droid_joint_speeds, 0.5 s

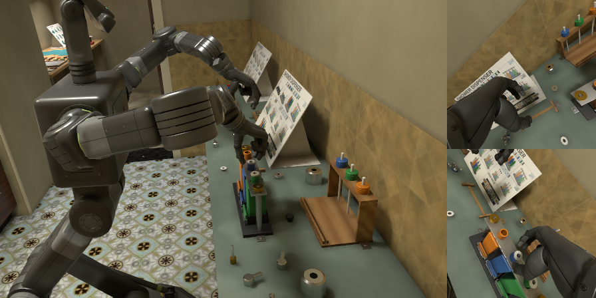R joints 115 36 -110 120 -112 55 -115, 438 -48 994, 0 0 -100, 87 49 0, 36, tips 15 21 124, 24 72 125, 6 73 125, -10 41 63, -22 40 56. L joints 123 54 -106 122 75 -75 70, 458 199 1068, 0 0 -100, -100 -1 0, 47, tips 15 -16 124, 24 -78 126, 6 -77 126, -10 -40 66, -22 -39 60. Torso joints 284. Base. Camera 315 -964 1470, 5 90 -43, 99 -8 -7

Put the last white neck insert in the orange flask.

[0.21, 0.34, 0.01, -0.01, 0.38, 0.00, -0.48, 0.43, -0.002, -0.009, 0.000, 0.000, 0.007, 0.000, 0.000, 0.007, 0.000, 0.000, -0.003, 0.005, -0.001, 0.000, 0.003, -0.15, -0.11, -0.11, 0.23, -0.29, -0.29, 0.84, 0.51, 0.000, 0.000, 0.000, 0.000, 0.000, 0.000, 0.000, 0.000, 0.000, 0.000, 0.000, 0.000, 0.000, 0.000, 0.000, 0.000, 0.000, 0.000, 0.000]
